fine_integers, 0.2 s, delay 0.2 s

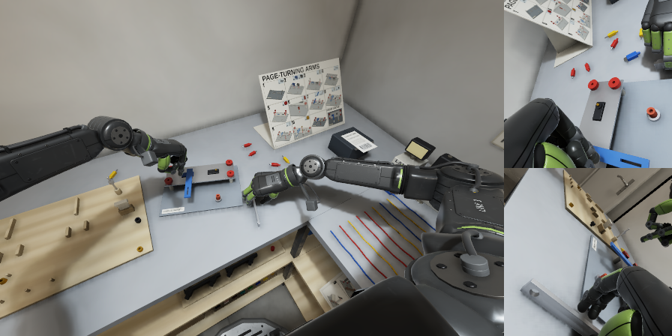R 448 -196 21, 24 22 -95, 25 93 28, 29, tips 15 25 124, 24 69 126, 7 69 125, -10 40 66, -21 39 59. L 568 6 126, 0 1 -100, -45 89 1, 0, tips 21 -44 80, 17 -47 124, 6 -43 74, -10 -40 67, -22 -39 60. Base. Head -23 46. Camera 97 -32 576, 64 -27 -72, -39 -92 0
44826,-19624,2103,4239,28726,3729,2944,1478,2461,12370,2395,6909,12579,674,6901,12534,-987,4025,6578,-2125,3853,5913,56846,634,12577,-7340,30524,131,0,2099,-4442,8048,1734,-4689,12422,596,-4335,7440,-1017,-3982,6668,-2202,-3861,5976,0,0,0,-4004,7979

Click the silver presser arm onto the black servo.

44820,-19654,1984,4242,28740,3725,4679,1544,996,12501,2396,7306,12579,674,7187,12534,-991,3993,6579,-2053,3869,5881,56856,612,12570,-7340,30528,137,0,2096,-4462,8060,1757,-4761,12451,586,-4345,7445,-1020,-3982,6657,-2193,-3863,5969,-4,18,0,-4000,7978
